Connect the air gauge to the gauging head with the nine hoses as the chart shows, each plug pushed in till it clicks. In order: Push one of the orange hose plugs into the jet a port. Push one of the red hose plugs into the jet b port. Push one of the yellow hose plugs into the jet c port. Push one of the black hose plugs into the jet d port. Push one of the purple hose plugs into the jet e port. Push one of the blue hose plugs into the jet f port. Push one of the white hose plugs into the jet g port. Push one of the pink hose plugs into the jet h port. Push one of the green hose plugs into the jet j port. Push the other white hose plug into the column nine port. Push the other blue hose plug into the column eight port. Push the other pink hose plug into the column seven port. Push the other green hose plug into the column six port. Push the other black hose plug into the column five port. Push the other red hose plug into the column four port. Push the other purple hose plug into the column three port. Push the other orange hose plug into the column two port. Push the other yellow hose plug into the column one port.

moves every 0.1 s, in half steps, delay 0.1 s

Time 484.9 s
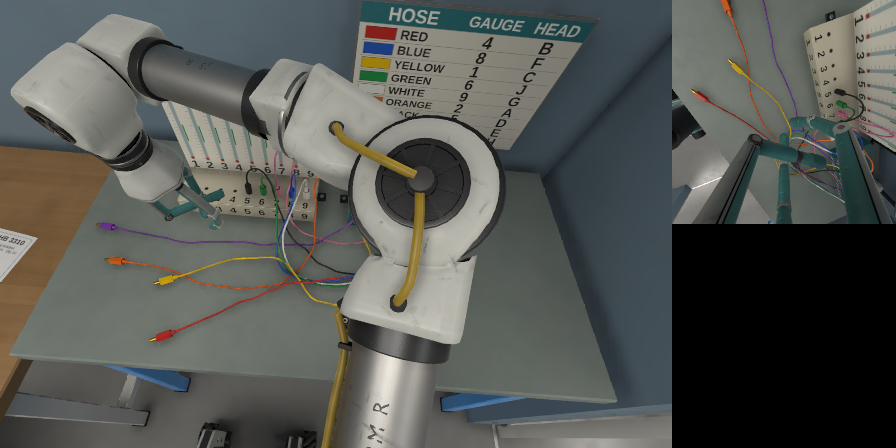C557 R449632329511599510581485557044t500553654i514508699m486508699e520550287

R484570397463548564500
R481582402470548566500
R479590408475542561500e630612468
R475590418482536554500
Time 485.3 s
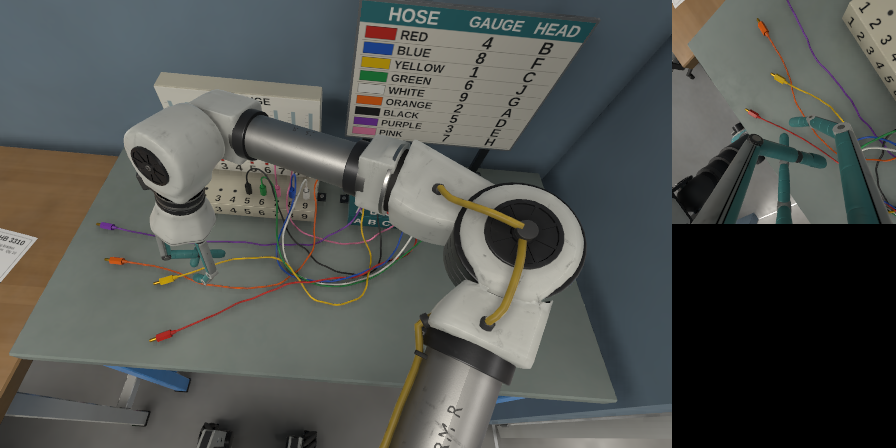C557 R444644311473596493591528531044t500553654i514508699m486508699e543566285

R472580433487528540500
R473566447492518527500
R477546464495510515500
R485528479
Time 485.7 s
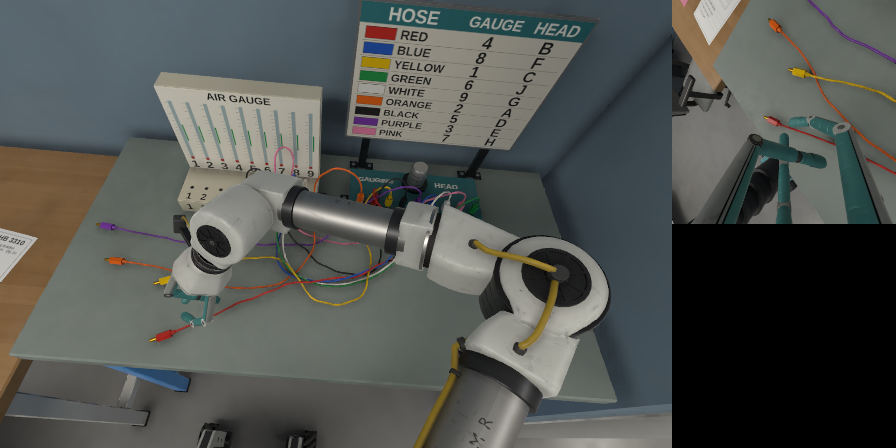C557 R439657300451587492586550514044t500553654i514508699m486508699e558581281

R491514490
hold
R497502497
hold
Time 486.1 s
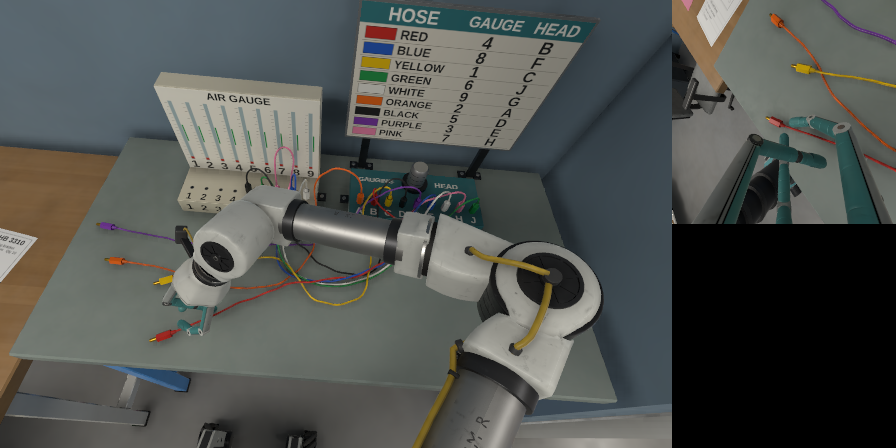C557 R437660298449586492585552513044t500553654i514508699m486508699e558584281

hold
R493502496501496498500
R488508491503490493500
R478518485503480487500
R471526480504472483500
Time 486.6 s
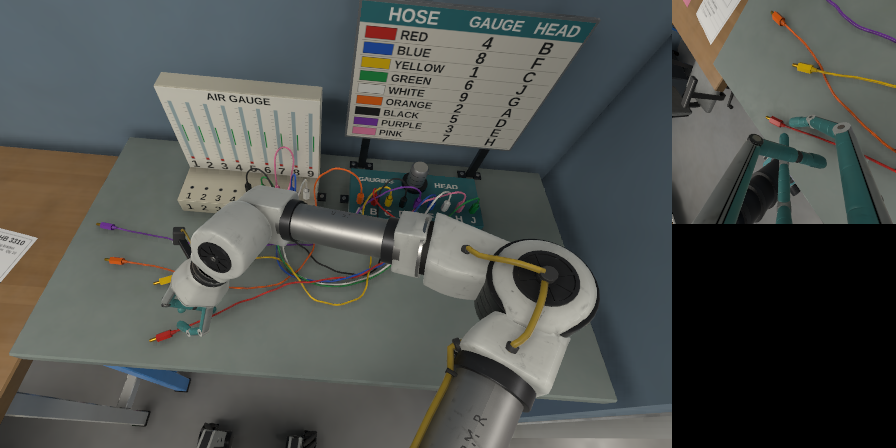C557 R436660298450586491585550515044t500553654i514508699m486508699e557584282

R466532479504470483500
R471532480505472485500
R480530486504482489500
R490526492503490495500e478506511
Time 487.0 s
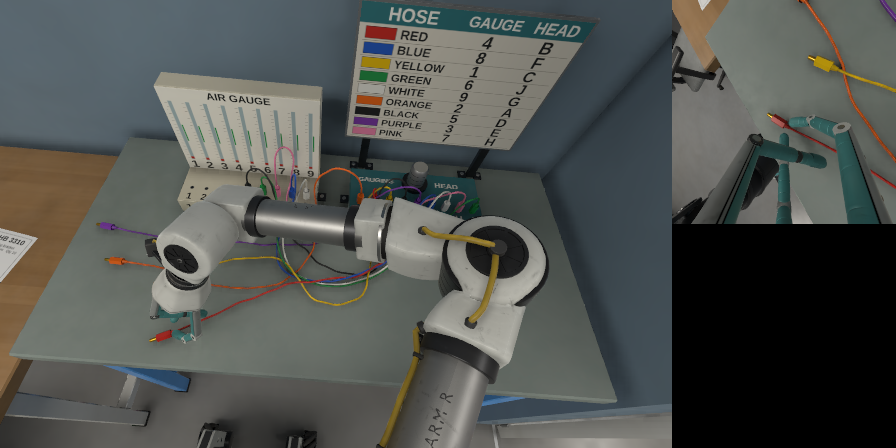C557 R432666294461591486586541531044t500553654i514508699m486508699e546583289

R495520495501496498500e493504504
R497512497
R498506499
hold
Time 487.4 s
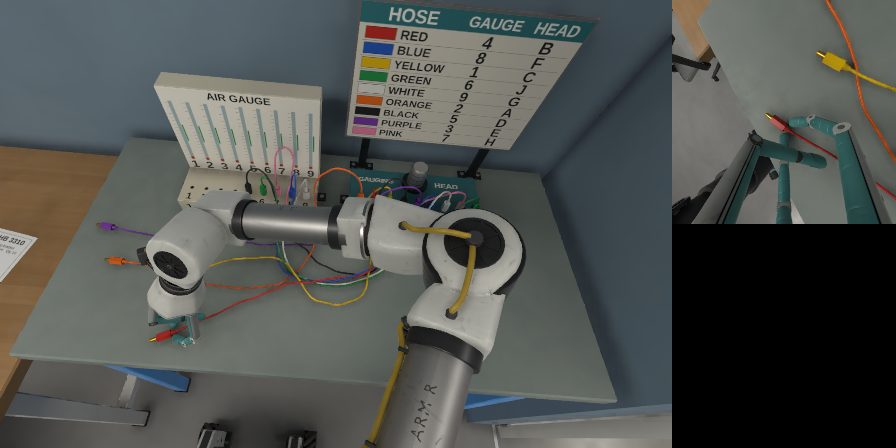C557 R431670293464592485585539535044t500553654i514508699m486508699e543583290

Ri499501501m500500501
Ri500502502m500501502
Ri500504502
Ri501505502m500503502
Ri501506501m500504502
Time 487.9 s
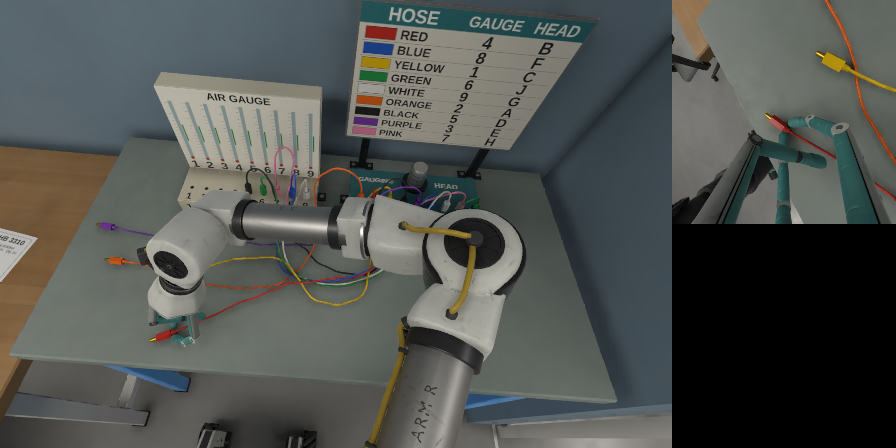C557 R431670293464592485585539535042t500553654i513507700m487507700e543583290

Ri487496497m514495497
Ri480492494m521492494
Ri485492495m516493495
Ri488498497m513499497
Ri488501497m513501497
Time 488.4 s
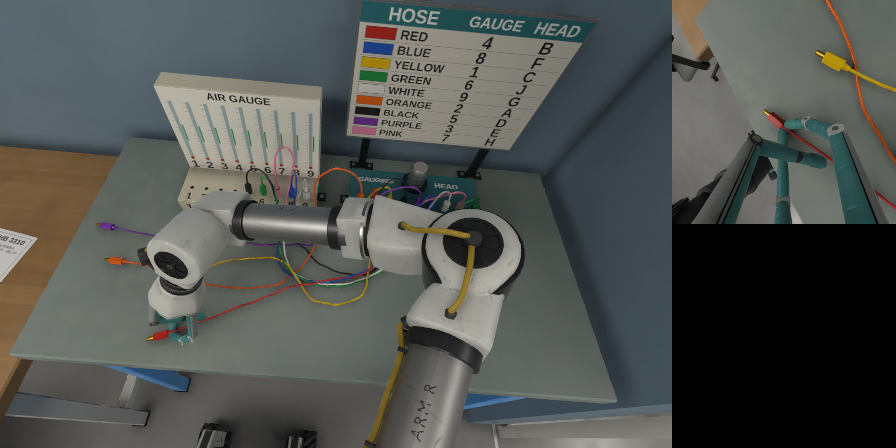C557 R431671293464592485585539535033t500553654i508503699m493501699e542583290

Rm512502497
Ri488500497m512501496
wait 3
R498492500
R499482504500498498500
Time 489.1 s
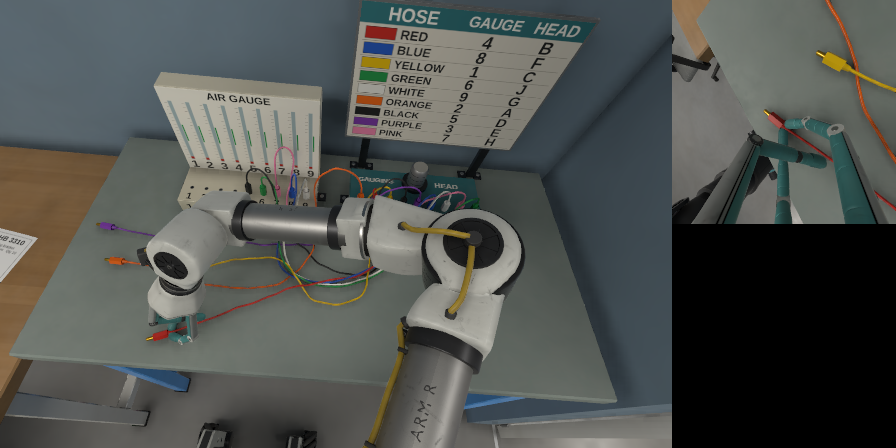C557 R431670293464592485585539535033t500553654i508503699m493502700e543583290

R499458515504494491500
R500436527509490484500
R499418539516482472500
R498412552522476460500
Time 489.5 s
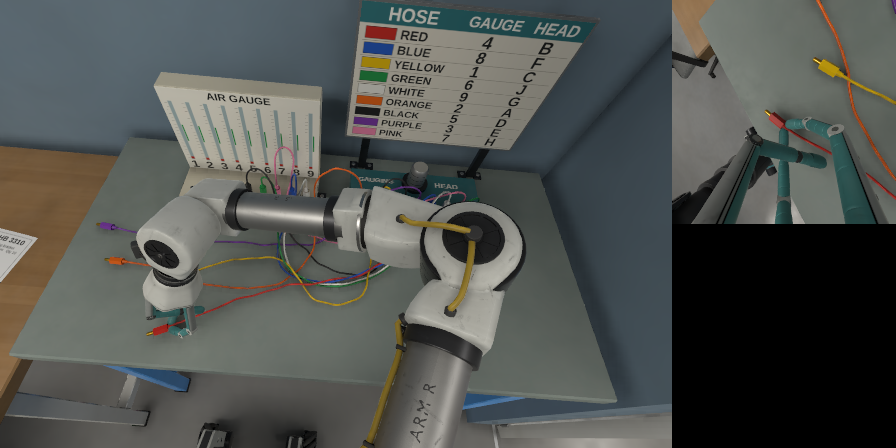C557 R432665296469594486586535538034t500553654i508505700m493503700e540579291

R499414566529468448500e386392506
R501420576534466443500e370392497
R505432583537464440500e368404489
R510446588542464441500e381420482
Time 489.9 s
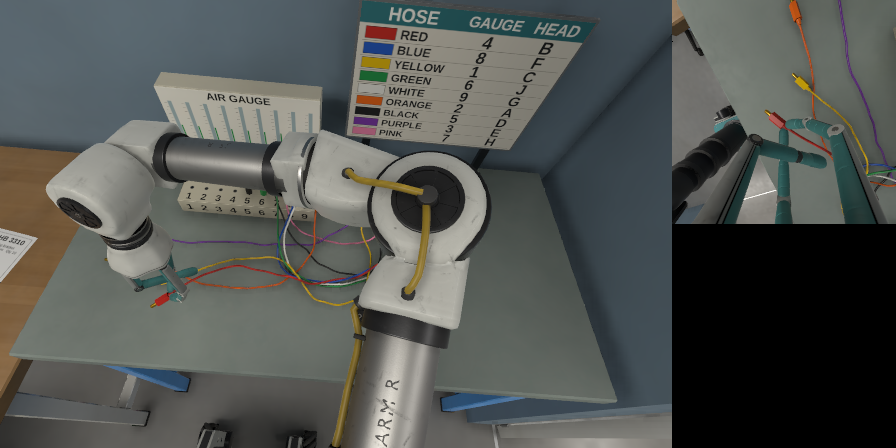C557 R434651308497600498583504556034t500553654i508505700m493503700e522562292

R513460593545462445500e388436479
R516472597549462446500
R520482602552462449500
R522494606556462450500
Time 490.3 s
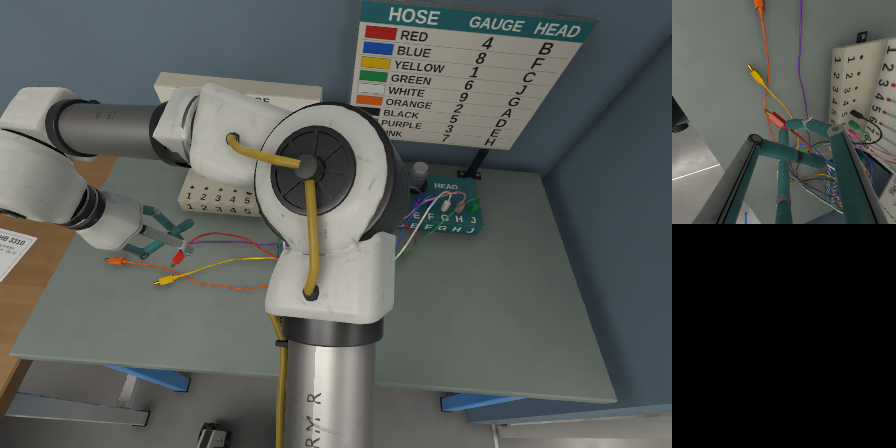C557 R439643326528593525563463568034t500553654i508505700m493503700e502549289

R525506607557462454500
R527518607558462458500
R526526605557464462500e443520503
R527534600552468467500e471552525
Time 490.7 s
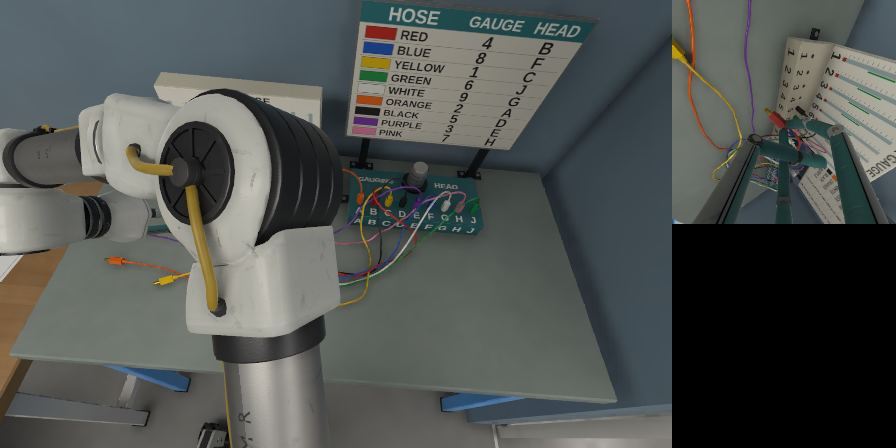C557 R444642345541572556535431563034t500553654i508505700m493503700e488546286

R523538589542476476500e502578543
R520538576529482485500e521584546
R514532558e523568536
R509524541
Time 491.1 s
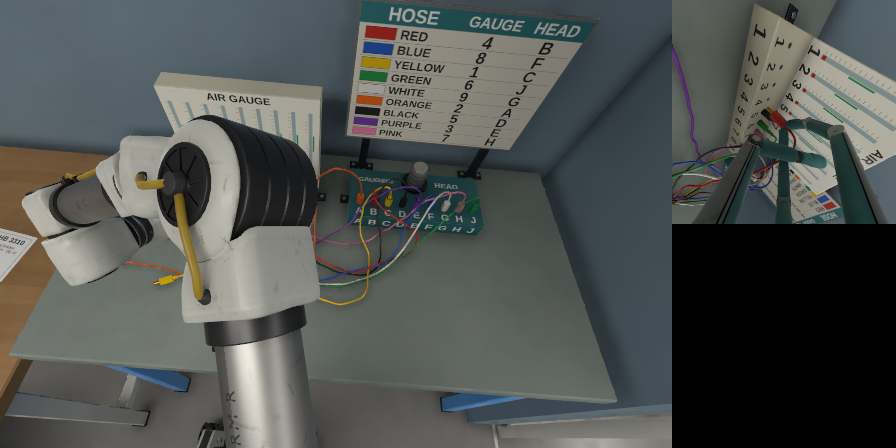C557 R449646366540543581510410542034t500553654i508506700m493503700e486556291

R506516525504498499500
R503510514
hold
R498500500
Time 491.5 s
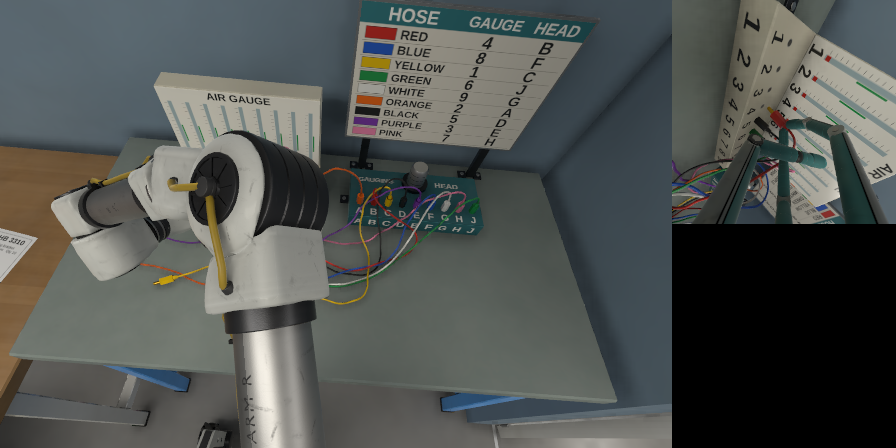C557 R451649372539539584508408539034t500553654i508506700m493503700e487561294

hold
hold
R493502497493500487500
R491504498486500475500e481520505
R489506498486500476500e490528509
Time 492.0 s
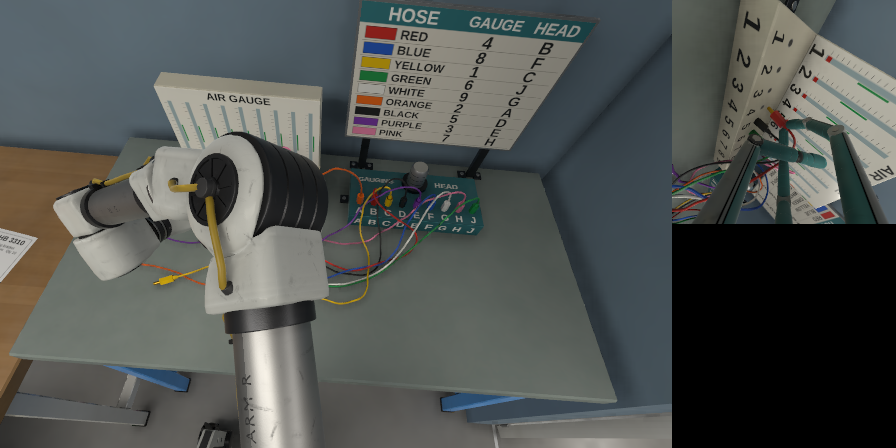C557 R451650372539539583506409540034t500553654i508506700m493503700e487562294

R493506497e503530514
R500504500
R502504500
R503504503
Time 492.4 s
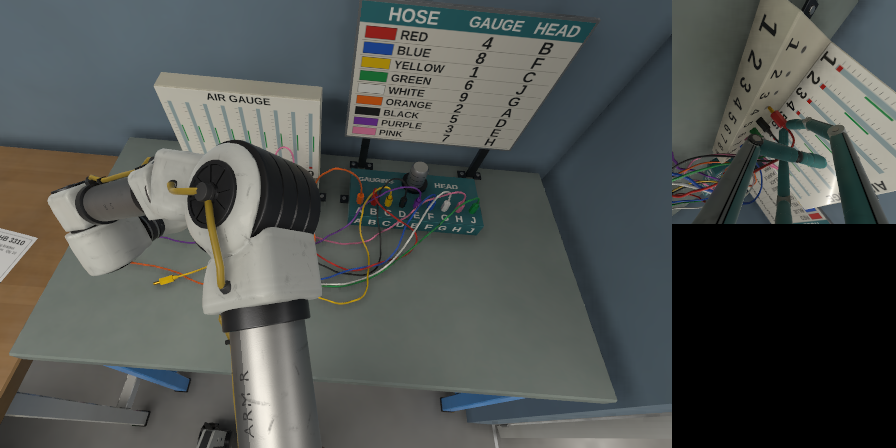C557 R450651372543540581497411546034t500553654i508506700m493503700e486566295

R502504501
R500506500
R497510497
R497510495
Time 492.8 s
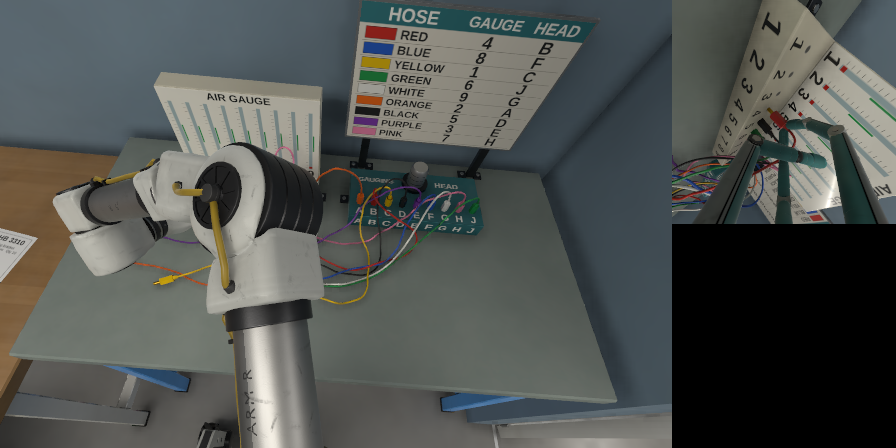C557 R451652373543540581497411546034t500553654i508506700m493503700e486567295

R497508495
hold
hold
hold
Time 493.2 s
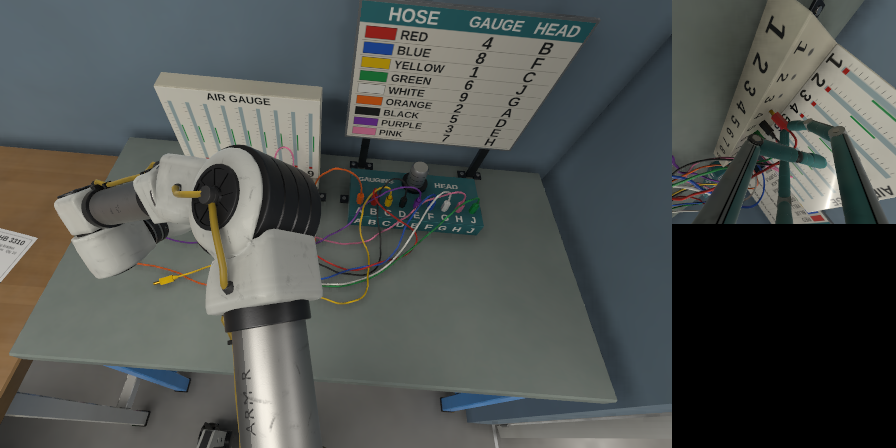C557 R450653372543540581497411545036t500553654i507509700m492505700e486567296

R497502497496500511500
R497504495493502522500
R499504496488502529500
R501508496487502532500
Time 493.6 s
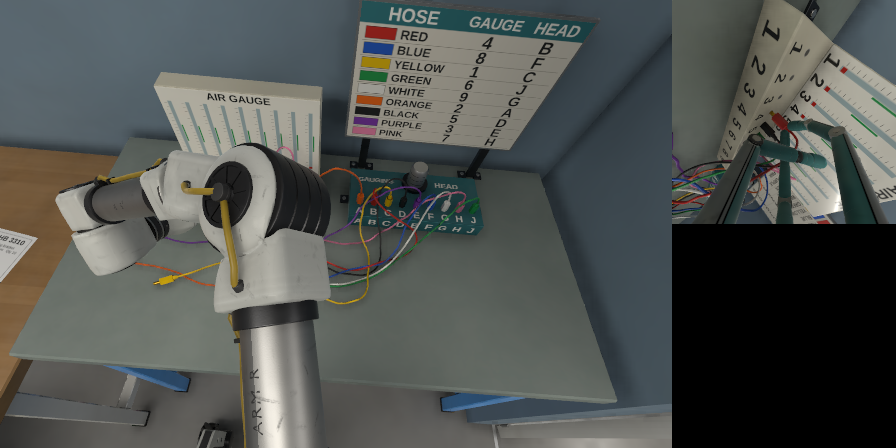C557 R450654372541544580504412547037t500553654i507509700m492507700e488567296

R501512496488502529500
R499516494490502527500
R497520495492500518500
R496528493
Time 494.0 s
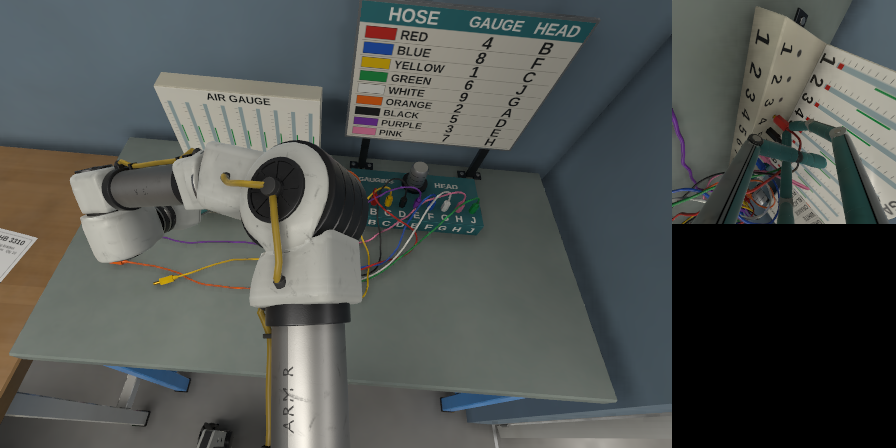C557 R450655372533555577519416552040t500553654i508511701m493510700e498566296

R494532493497500505500
R494534493i488488495m512488495
R495532495i488487495m512488495
R497526495i488488495
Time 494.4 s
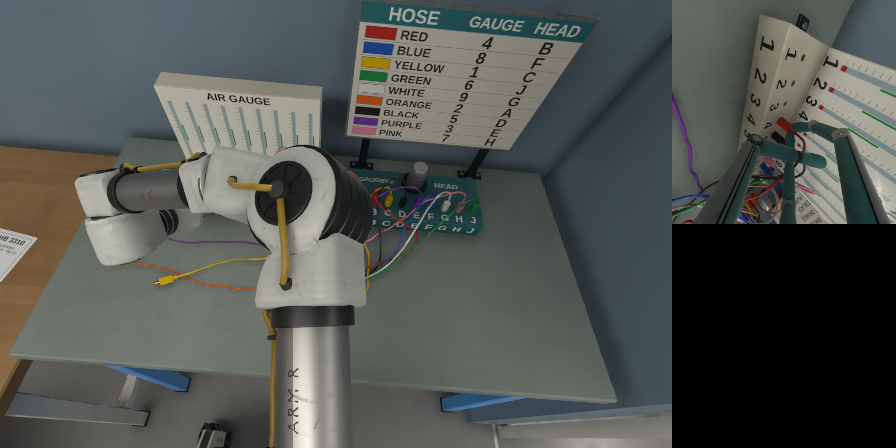C557 R450658371532556577522417551046t500553654i508516701m492516700e499568297

R496522493
R496520493
hold
hold
R498506500
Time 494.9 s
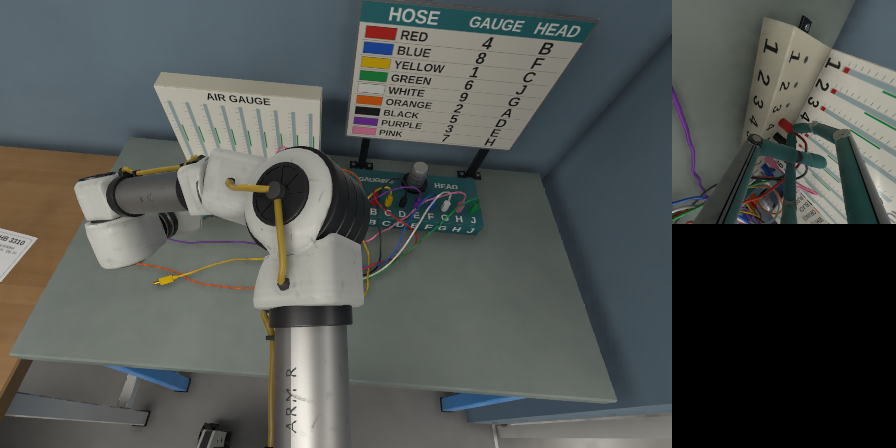C557 R450658370532555577522417551049t500553654i508518701m492518700e498568297

R501494506
R502484510
R502480510
R501484506
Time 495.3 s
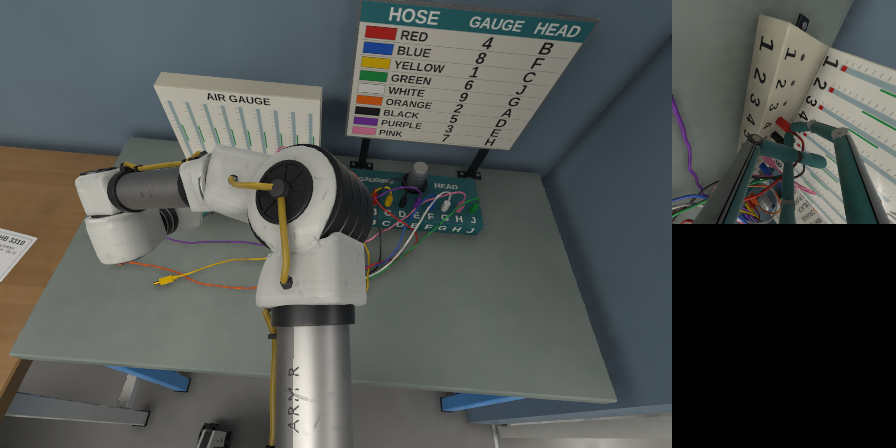C557 R450657371532556576522417552042t500553654i508512700m492512700e499567297

R500490502i489497496m512497496
R498494500i489500497m512500497
Ri489501497m512501497
hold
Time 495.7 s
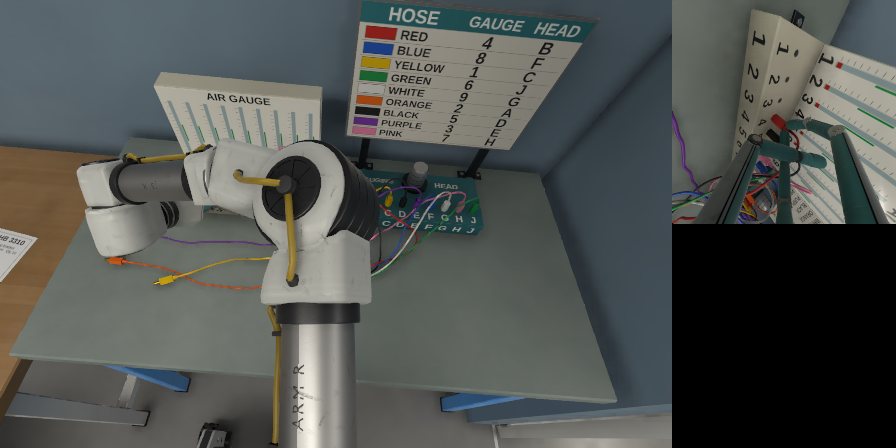C557 R450655372531557576522418553035t500553654i508506700m492506699e500566296

hold
Ri507504500m493504500
Ri510506500m490506500
Ri513507500m487507500
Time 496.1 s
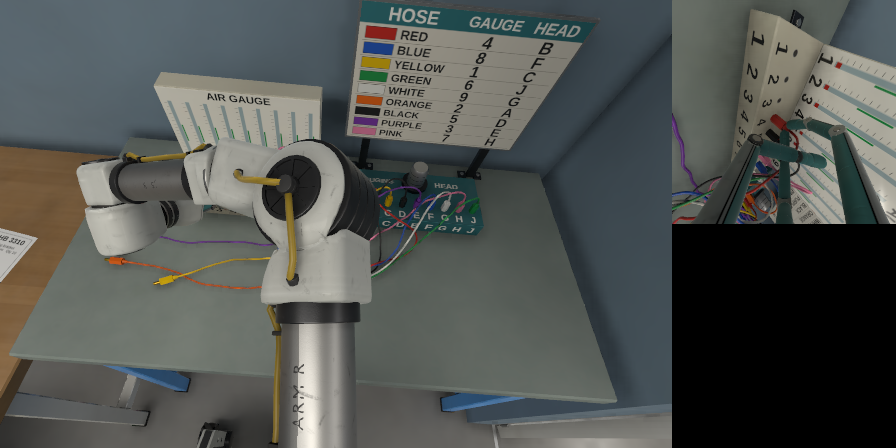C557 R450655372531557576522418553037t500553654i508507700m492506699e500566296

Ri503501500m496502500
Ri497497500m503497500
Ri495496500
Ri497497500m504497500
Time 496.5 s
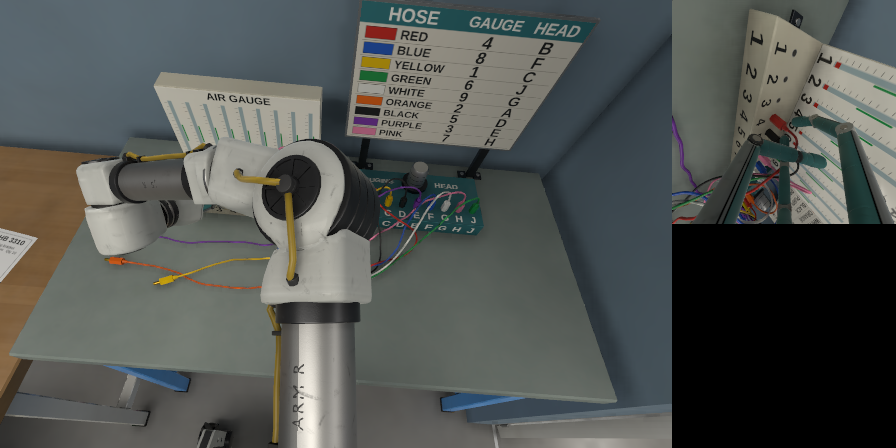C557 R450655373531557576522418553049t500553654i516511700m483511699e500566296

hold
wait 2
R497490495
R494480491498502500500
R486458483493506504500
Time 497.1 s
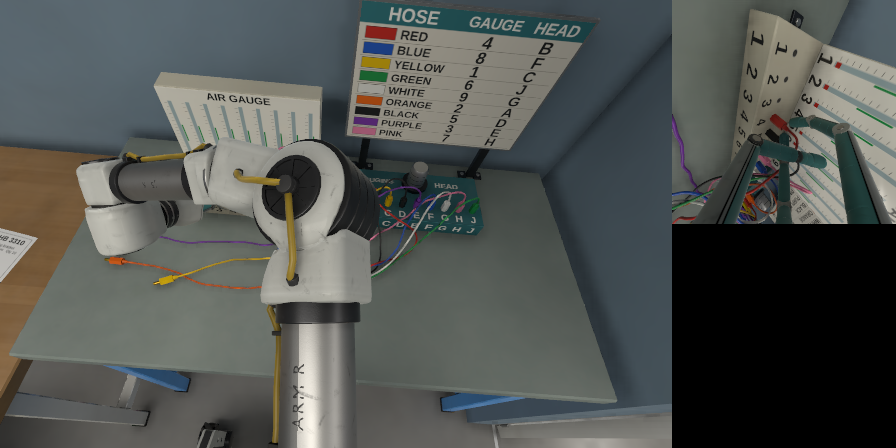C557 R450655372531557576522418553043t500553654i513508700m487508699e500566296

R477438479485514508500
R461418474475528514500
R448408471462540521500
R430414473454550531500
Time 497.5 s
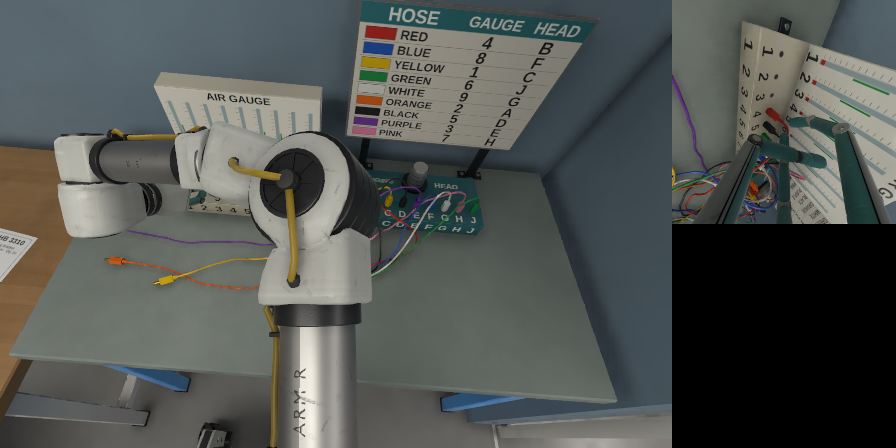C557 R447646369535564568530423557043t500553654i513508700m487508699e500562295

R418426476450556540500
R409452480451558546500
R406474485454558550500
R409498490459556553500
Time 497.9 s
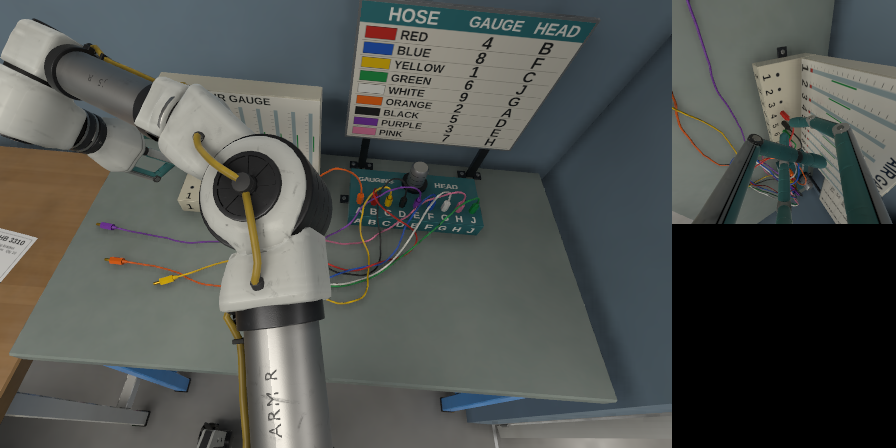C557 R434635362534587534563451560043t500553654i513508700m487508699e487565295

R414516493466558555500
R421534496470558558500
R425544495477558561500
R433556493484558563500
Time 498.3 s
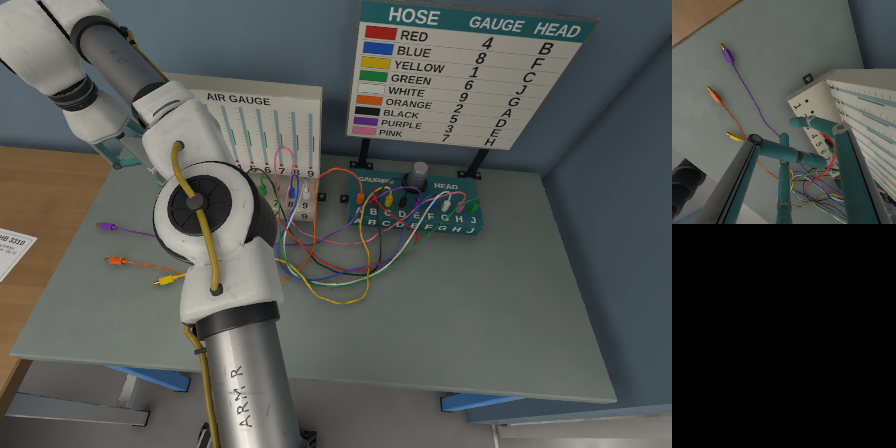C557 R417637359509599504591490540043t500553654i513508700m487508699e476576296

R439562492489558566500
R442568487493556565500
R445570482497550560500
R448566479501540547500
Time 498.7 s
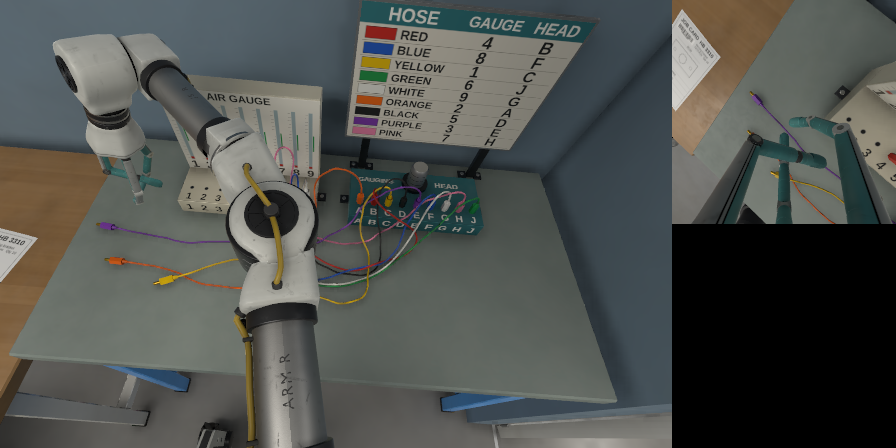C557 R403648358472596499596528505043t500553654i513508700m487508699e491589300

R454558480502528534500
R466542485501516520500
R475530491500508510500
R487516495
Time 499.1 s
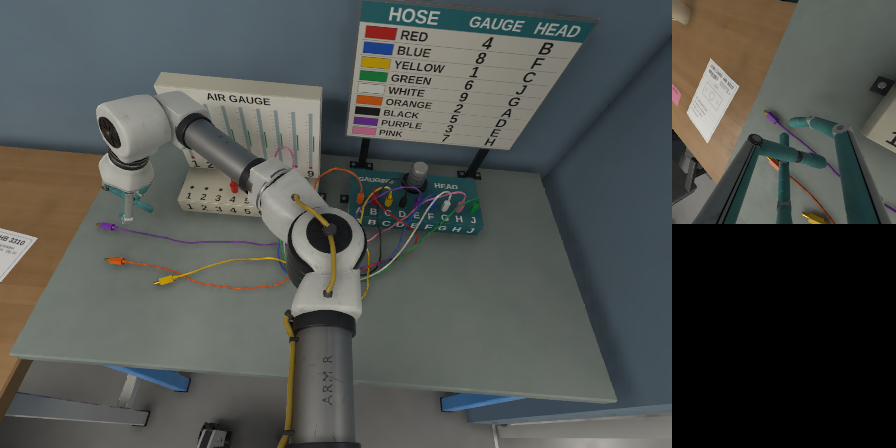C557 R393658356451587507586550487043t500553654i513508700m487508699e503601301

hold
hold
R497500497
hold
hold
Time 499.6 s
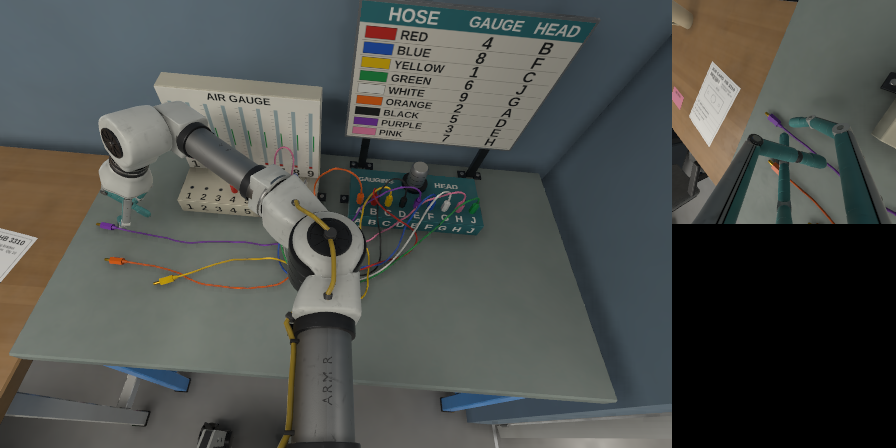C557 R392660355449586508585551486043t500553654i513508700m487508699e503603301

hold
R493502496
R486508493500502500500
R475518487500504500500
R468524485500504500500
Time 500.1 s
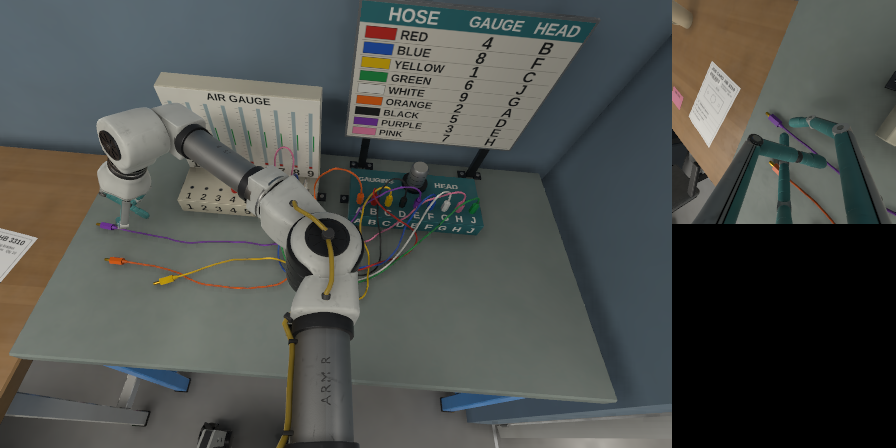C557 R391661355450586508585551486043t500553654i513508700m487508699e503603301

R465528483500504500500
R468530485500504500500
R477530489
R486526493
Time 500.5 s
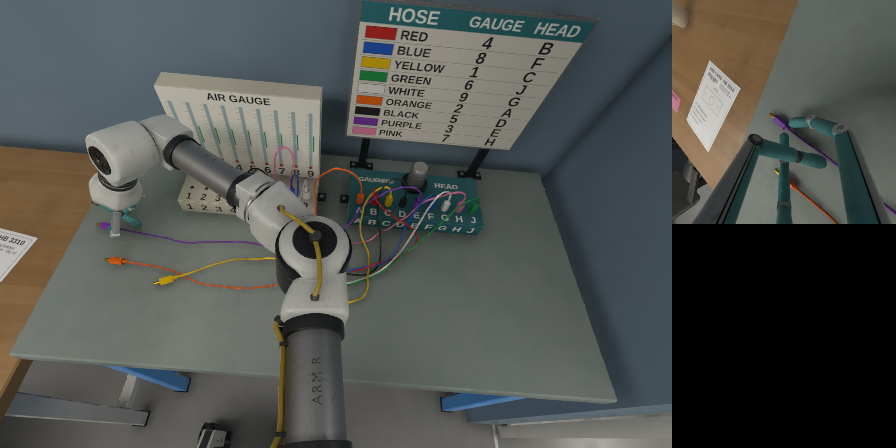C557 R385667353450586509584551484043t500553654i513508700m487508699e499605301

R493520496500502500500
R497514497
hold
R500504498m499500500
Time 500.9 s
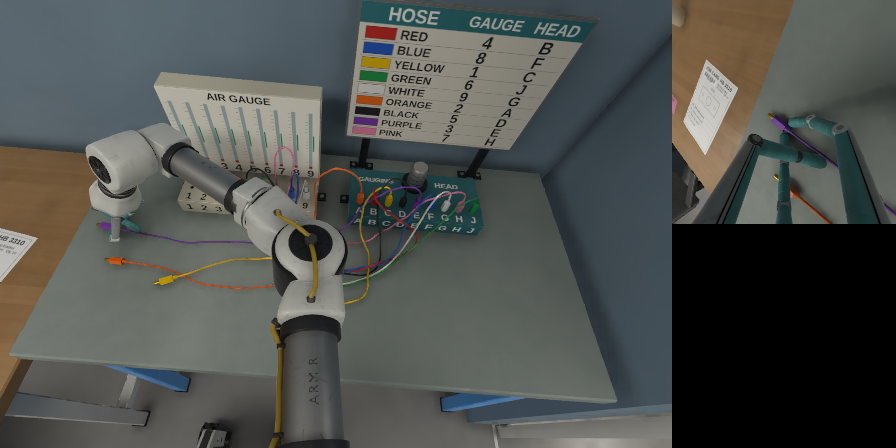C557 R384670352450586510584551483042t500553654i513507699m487508699e498607301

Ri500502500
Ri500503500m498501501
Ri501504500
Ri501506501m497503502
Ri502506502m497504503
Ri487496498m512495498
Ri482492496m519491495
Ri485493497m516493496
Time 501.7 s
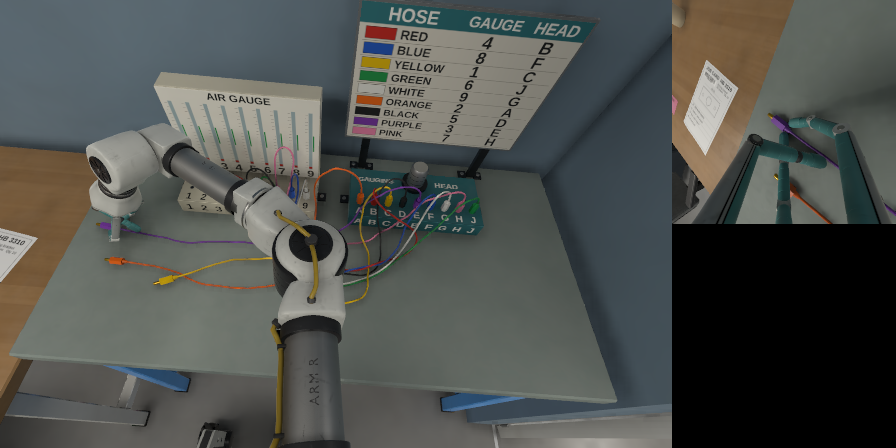C557 R384670352450586510584551483040t500553654i511508699m489506700e498608301

Ri490499498m513499497
Ri490502498m512501497
hold
Ri490501498
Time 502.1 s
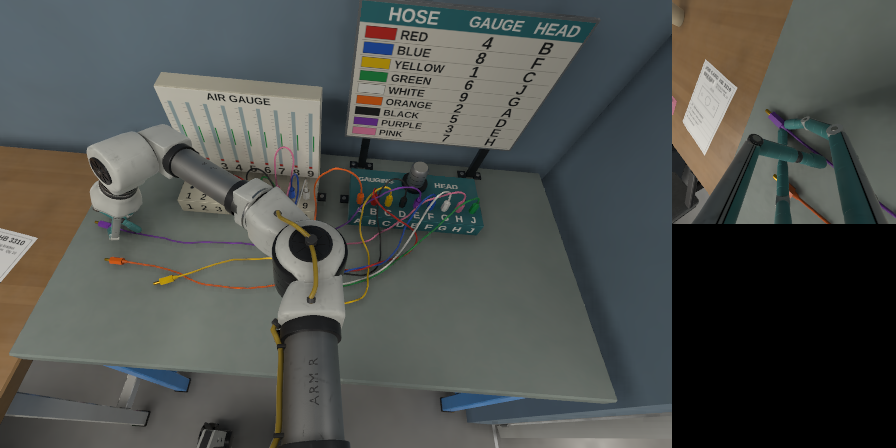C557 R384670352450586510584551483033t500553654i507503699m492502700e498608301

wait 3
R500492500
R502482501501498498500
R507466503500492492500
R511450504498486484500
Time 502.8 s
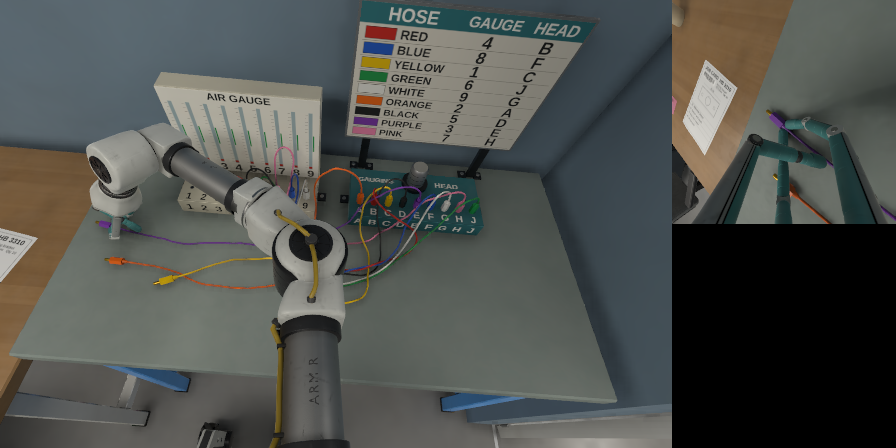C557 R384670352450586510584551483034t500553654i508505700m493503700e498607301

R514436507498474474500
R517428510497464462500
R523426511499452451500
R528430508500448447500
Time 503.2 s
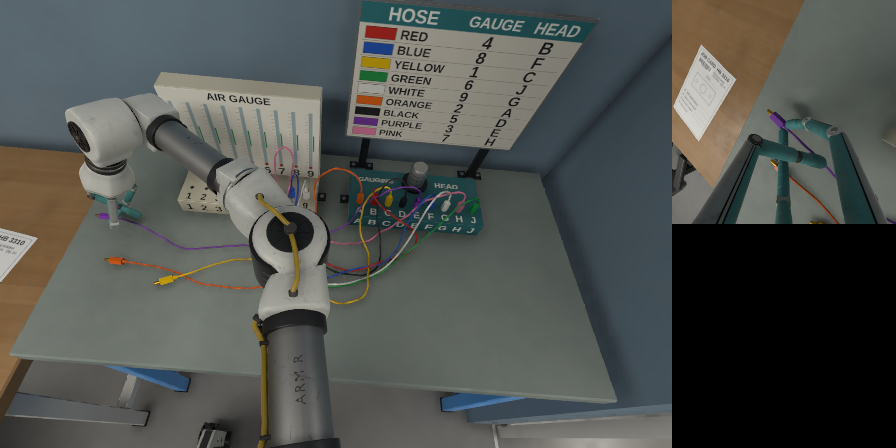C557 R388661354462592503592539495034t500553654i508505700m493503700e489598301

R531440503502450454500
R533454503503458467500
R535464502504462474500
R540468503505464478500
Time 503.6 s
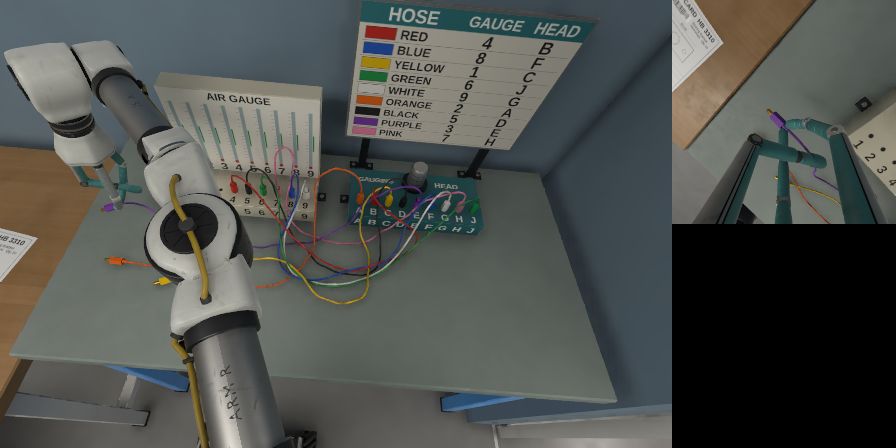C557 R395650355488599495596513523034t500553654i508505700m493503700e467587295

R548464505507456476500
R557464505510450471500
R554470504516452461500e488482493
R548480501522458454500e493492496
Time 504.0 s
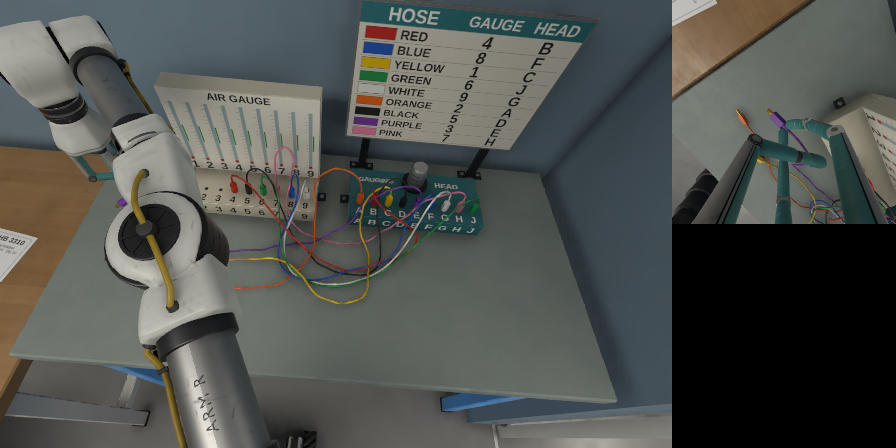C557 R402646356501600497590501544034t500553654i508505700m493503700e462582292

R539486501531464448500e494498499
R540490503536464444500e511492502
R548494503541460445500e533480511
R559500507542456449500e557474518
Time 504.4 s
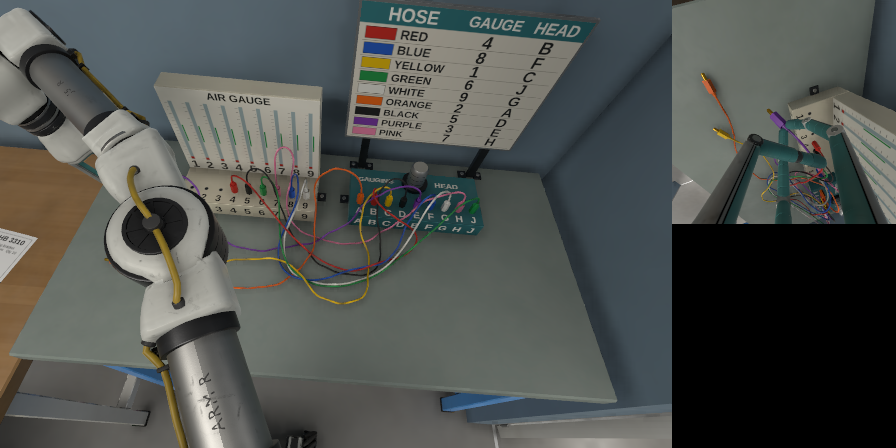C557 R412642358527595514572470563034t500553654i508505701m493503700e463580292

R568508509543452453500
R575516513541450458500
R578524517542450461500
R577528521541454466500
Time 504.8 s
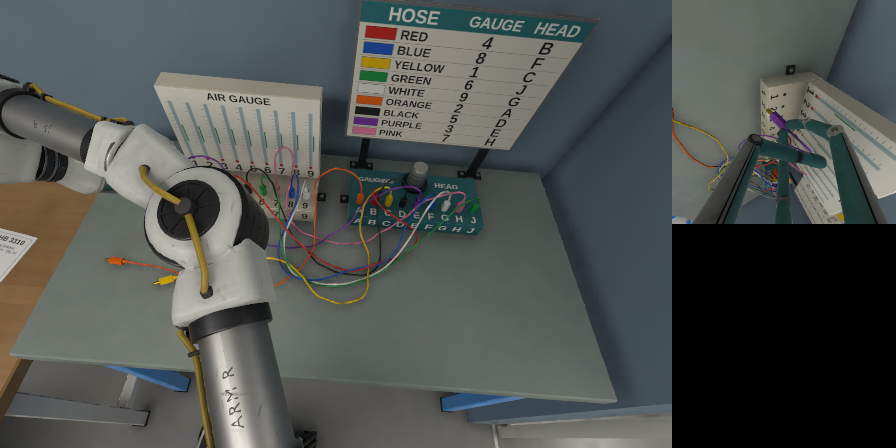C557 R426642363546572551534432565034t500553654i508505701m493503700e476575296

R567532525533464474500
R555532526525474482500
R541530525514486491500
R527524520
